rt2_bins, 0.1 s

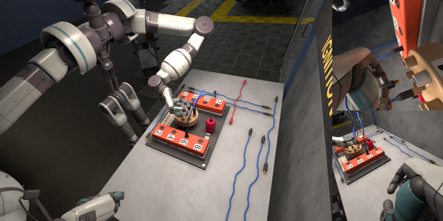R 465 -570 248, -49 34 -80, 74 64 -18, 6, tips 24 39 133, 26 77 135, 8 54 93. L 531 -25 172, 94 25 -23, -27 96 -5, 0, tips 20 -45 133, 27 -73 136, 9 -57 77. Base. Camera 799 -596 807, -43 57 -70, 87 48 -14

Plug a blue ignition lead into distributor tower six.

0 128 128 128 128 128 128 243 128 128 128 128 128 128 128 128 128 128 128 128 128 128 128 255 128 128 128 128 128 128 128 128 128 128 128 128
